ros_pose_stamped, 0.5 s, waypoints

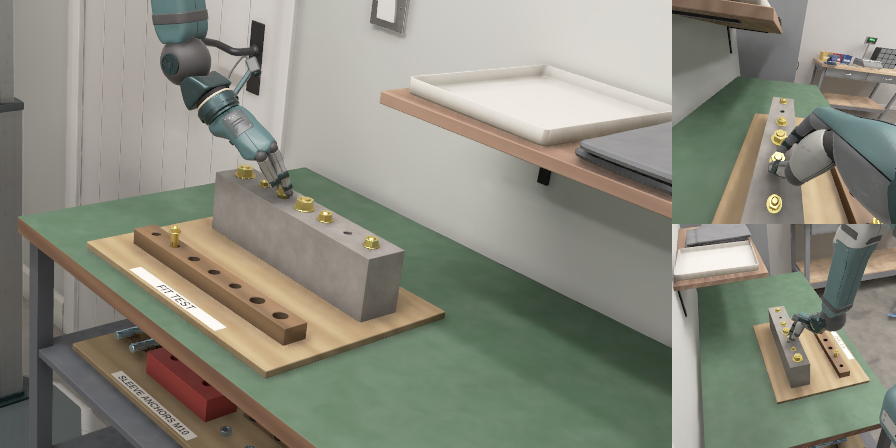R 644 191 126, 23 51 -83, 93 -36 3, 5, tips 16 32 124, 16 59 125, 7 45 63. Base. Camera 1711 -802 657, -64 67 -37, 69 72 11
pose: {position: {x: 0.6438, y: 0.1906, z: 0.1263}, orientation: {x: -0.784, y: -0.547, z: -0.250, w: 0.153}}
gripper: {position: 0.0048}
thumb: {thumb_x: 0.0157, thumb_y: 0.0320, thumb_z: 0.1238}
index: {index_x: 0.0158, index_y: 0.0586, index_z: 0.1250}
middle: {middle_x: 0.0067, middle_y: 0.0450, middle_z: 0.0627}
base: {forward: 0.0000, left: 0.0000, turn_left: 0.000}

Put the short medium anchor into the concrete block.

pose: {position: {x: 0.6426, y: 0.1908, z: 0.1054}, orientation: {x: -0.785, y: -0.547, z: -0.248, w: 0.154}}
gripper: {position: 0.0000}
thumb: {thumb_x: 0.0193, thumb_y: 0.0626, thumb_z: 0.1101}
index: {index_x: 0.0220, index_y: 0.0285, index_z: 0.1093}
middle: {middle_x: 0.0066, middle_y: 0.0450, middle_z: 0.0626}
base: {forward: 0.0001, left: 0.0000, turn_left: 0.000}
